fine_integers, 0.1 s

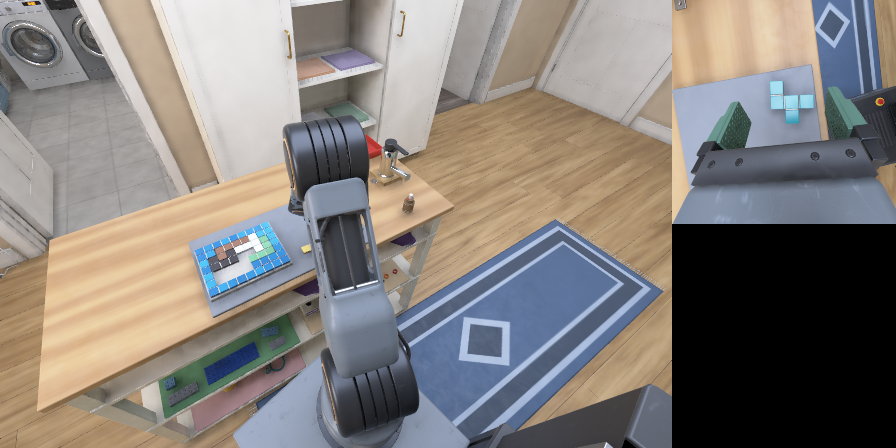R 415 -303 887, -13 -65 -75, -98 19 0, 93. Base. Camera -1 113 1514, 50 -45 -74, -67 -74 0
41496,-30256,88679,15956,-19440,6056,9342,0,0,0

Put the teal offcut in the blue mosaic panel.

40599,-31947,88191,14984,-19939,5705,9342,-3,0,1
